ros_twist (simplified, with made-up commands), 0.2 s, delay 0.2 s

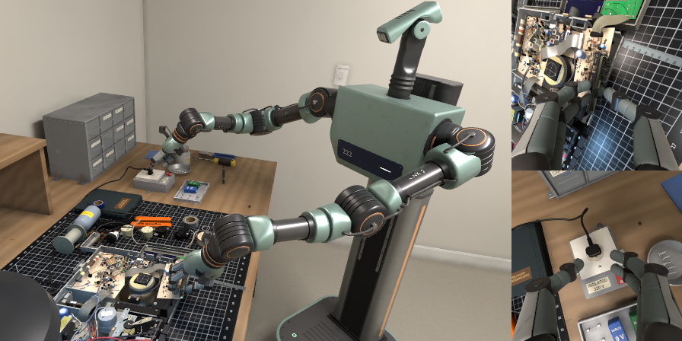R 513 -618 89, 33 -46 -82, -88 -46 -10, 38, tips 0 -28 145, 12 27 146, -12 28 147. L 707 -41 47, 21 -49 -85, -82 39 -43, 16, tips 0 19 146, 12 -16 147, -12 -13 148. Camera 1020 545 668, -59 -69 -42, -79 61 10

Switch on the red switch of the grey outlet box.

right_twist: {linear: {x: -0.014, y: 0.008, z: -0.012}, angular: {x: 0.01, y: -0.02, z: -0.06}}
right_gripper: {position: 0.038}
right_thumb: {thumb_x: 0.000, thumb_y: 0.000, thumb_z: 0.000}
right_index: {index_x: 0.000, index_y: 0.000, index_z: 0.000}
right_middle: {middle_x: 0.000, middle_y: 0.000, middle_z: 0.000}
left_twist: {linear: {x: 0.000, y: 0.000, z: 0.000}, angular: {x: 0.00, y: 0.00, z: 0.00}}
left_gripper: {position: 0.000}
left_thumb: {thumb_x: 0.000, thumb_y: -0.029, thumb_z: -0.013}
left_index: {index_x: 0.000, index_y: 0.029, index_z: -0.009}
left_middle: {middle_x: 0.000, middle_y: -0.006, middle_z: -0.012}
